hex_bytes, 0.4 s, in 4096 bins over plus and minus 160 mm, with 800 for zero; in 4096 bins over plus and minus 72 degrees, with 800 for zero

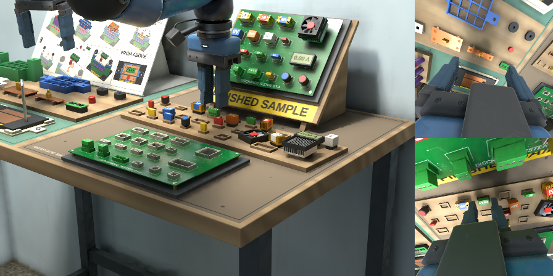R 8 349 1231, 0 100 0, 73 0 -68, 29. L -337 260 1371, 5 100 7, 90 -2 -44, 94. Base. Camera 1217, -1 33 94, 100 2 0

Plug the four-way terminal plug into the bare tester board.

7FD7F88BB800800800B17800800800800800800000800800800
